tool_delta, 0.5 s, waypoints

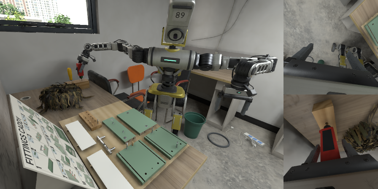R -521 363 1185, -38 87 -33, 65 0 -76, 70. L 455 342 594, 0 100 0, -97 0 24, 110. Base. Camera 533, 3 43 90, 100 -6 0

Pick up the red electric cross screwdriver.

R500500500500500500462 L500500500 B500500500
